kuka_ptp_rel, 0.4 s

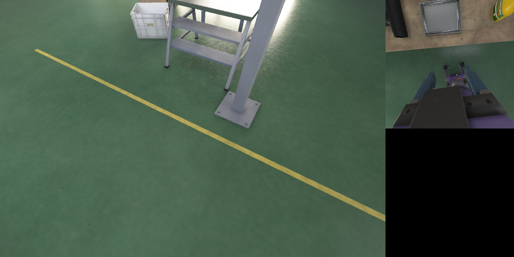R joints -2 6 1 17 -3 28 1, 539 -2 1164, 17 0 -99, 0 -100 0, 72. Torso joints 6. Base. Camera -1477 2698 1442, -24 47 -85, 91 42 -3

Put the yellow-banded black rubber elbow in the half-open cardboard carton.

PTP_REL {A1 0.05, A2 0.04, A3 0.06, A4 -0.03, A5 -0.05, A6 0.02, A7 -0.09}
SET_base({forward -51.8, left 113.9, turn_left 3.16})
